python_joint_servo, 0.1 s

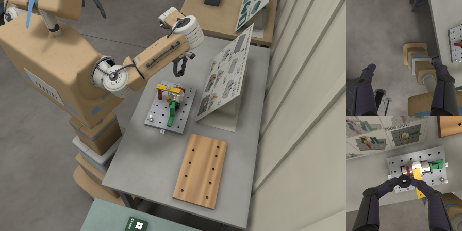R joints 113 26 -123 101 -73 12 -24, 403 -282 220, 2 -15 -99, -100 -9 -1, 23, tips 0 -20 145, 0 20 146. L joints 136 27 -108 108 -82 40 -103, 347 218 396, 0 0 -100, 0 -100 0, 126, tips 0 75 146, 0 -74 147. Torso joints 668. Base. Camera -347 -782 1207, 44 32 -84, 59 -81 0
right.servo_j([1.981, 0.455, -2.141, 1.766, -1.269, 0.217, -0.425])
right.gripper.move(0.023)
right.move_thumb(0.000, -0.020, 0.145)
right.move_index(0.000, 0.020, 0.146)
left.servo_j([2.377, 0.479, -1.889, 1.887, -1.433, 0.691, -1.800])
left.gripper.move(0.126)
left.move_thumb(0.000, 0.075, 0.146)
left.move_index(0.000, -0.074, 0.147)
torso.move(0.668)
base.move(0.000, 0.000, 0.000)

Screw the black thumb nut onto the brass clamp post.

right.servo_j([1.976, 0.461, -2.126, 1.915, -1.250, 0.146, -0.437])
right.gripper.move(0.009)
right.move_thumb(0.000, -0.006, 0.140)
right.move_index(0.000, -0.003, 0.137)
left.servo_j([2.377, 0.479, -1.888, 1.888, -1.433, 0.691, -1.799])
